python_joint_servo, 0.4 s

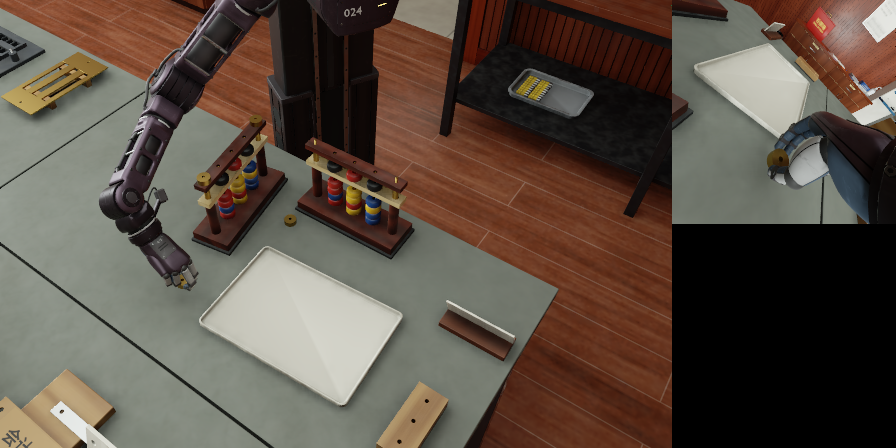R joints -14 42 28 66 81 -66 -79, 305 -490 55, 0 0 -100, 87 49 0, 19, tips 13 23 104, 20 55 105, 5 56 105, -8 33 52, -18 33 47. Torso joints 820. Base. Camera 1113 -507 1061, -61 26 -75, 41 91 -1
arm.servo_j([-0.243, 0.724, 0.497, 1.147, 1.415, -1.158, -1.379])
arm.gripper.move(0.019)
arm.move_thumb(0.013, 0.023, 0.104)
arm.move_index(0.020, 0.055, 0.105)
arm.move_middle(0.005, 0.056, 0.105)
arm.move_ring(-0.008, 0.033, 0.052)
arm.move_little(-0.018, 0.033, 0.047)
torso.move(0.820)
base.move(0.000, 0.000, 0.000)

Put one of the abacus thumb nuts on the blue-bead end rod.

arm.servo_j([-0.224, 0.779, 0.329, 1.470, 1.380, -1.178, -1.117])
arm.gripper.move(0.004)
arm.move_thumb(0.014, 0.040, 0.099)
arm.move_index(0.019, 0.047, 0.103)
arm.move_middle(0.005, 0.048, 0.102)
arm.move_ring(-0.008, 0.033, 0.049)
arm.move_little(-0.018, 0.034, 0.044)
torso.move(0.821)
